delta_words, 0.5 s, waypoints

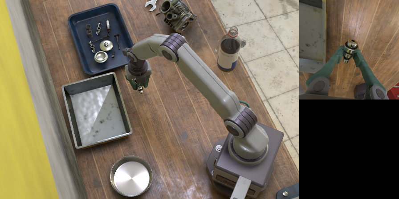R -83 1578 861, 1 100 0, 97 -1 26, 23. Camera 1679, -3 89 45, 100 3 0

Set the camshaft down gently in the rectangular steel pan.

R left 142 down 5 near 112 cw 19 close 23
